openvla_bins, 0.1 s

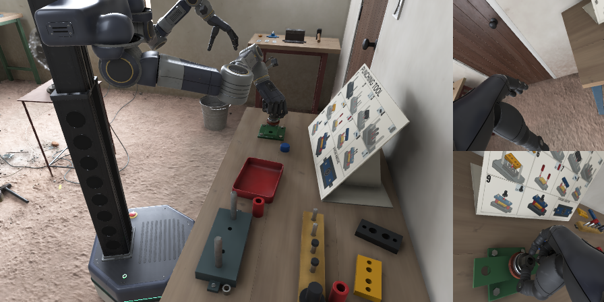R 176 -128 1155, 0 83 55, 67 41 -62, 13, tips 17 27 107, 18 66 108, 7 44 74, -10 40 66, -22 39 59. L -17 -457 1358, -1 83 55, -99 8 -13, 96, tips 15 12 123, 21 -106 124, 4 -106 125, -13 -107 122, -28 -104 102. Base. Camera 1425, 0 -83 -55

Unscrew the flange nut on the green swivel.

128 128 128 128 126 126 23 128 128 128 128 126 128 128 128 128 128 128 128 128 128 128 128 128 128 128 128 128 255 128 128 128 128 128 128 128 128 128 128 128 128 128 128 128 128 128 128
